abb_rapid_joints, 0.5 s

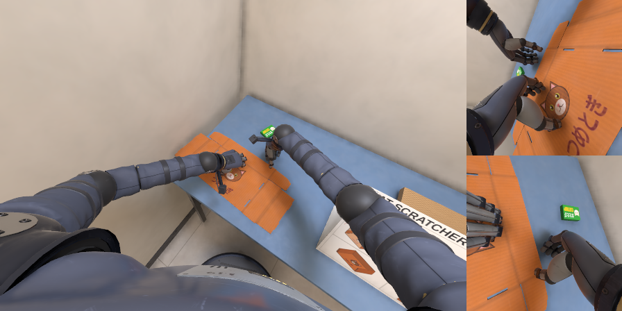R joints 45 4 -59 45 33 -61 26, 584 -49 32, -35 -9 -93, 91 20 -36, 39, tips 15 20 125, 21 73 125, 4 74 125, -12 74 122, -28 76 109. L joints 32 31 -70 82 23 -31 3, 522 106 21, 25 15 -96, -58 82 -3, 77, tips 24 -1 125, 21 -94 126, 4 -94 125, -12 -94 122, -28 -95 107. Torso joints 852. Base. Head 12 57. Camera 118 15 770, 53 11 -84, 21 -98 0
T_ROB_R: MoveAbsJ [45.4,3.6,-59.3,45.1,33.1,-60.6,26.0], vmax, fine, tool0;
T_ROB_R: g_MoveTo 38.6;
T_ROB_R: Set_thumb [15.0,20.0,124.6];
T_ROB_R: Set_index [21.3,73.2,125.4];
T_ROB_R: Set_middle [4.1,73.9,125.2];
T_ROB_R: Set_ring [-12.5,74.4,121.8];
T_ROB_R: Set_little [-27.7,76.2,109.3];
T_ROB_L: MoveAbsJ [32.0,31.5,-70.5,81.7,23.3,-31.1,3.4], vmax, fine, tool0;
T_ROB_L: g_MoveTo 77.3;
T_ROB_L: Set_thumb [24.0,-1.5,124.7];
T_ROB_L: Set_index [21.3,-93.7,125.7];
T_ROB_L: Set_middle [3.9,-93.9,125.3];
T_ROB_L: Set_ring [-12.5,-94.0,121.6];
T_ROB_L: Set_little [-27.5,-95.4,106.8];
Set_torso [852.3];
Set_base [0.0,0.0,0.0];
Set_head [12.0,57.3];

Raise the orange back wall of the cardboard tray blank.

T_ROB_R: MoveAbsJ [46.7,2.2,-57.7,39.2,35.3,-58.7,23.2], vmax, fine, tool0;
T_ROB_R: g_MoveTo 19.1;
T_ROB_R: Set_thumb [16.2,40.3,119.7];
T_ROB_R: Set_index [21.2,62.7,123.3];
T_ROB_R: Set_middle [4.1,68.8,124.0];
T_ROB_R: Set_ring [-12.5,70.5,121.8];
T_ROB_R: Set_little [-27.7,72.2,109.3];
T_ROB_L: MoveAbsJ [29.1,36.3,-71.0,85.1,23.1,-26.3,2.3], vmax, fine, tool0;
T_ROB_L: g_MoveTo 78.2;
T_ROB_L: Set_thumb [14.6,-0.3,124.1];
T_ROB_L: Set_index [21.4,-93.9,125.6];
T_ROB_L: Set_middle [4.0,-94.4,125.2];
T_ROB_L: Set_ring [-12.5,-94.4,121.6];
T_ROB_L: Set_little [-27.5,-95.8,106.9];
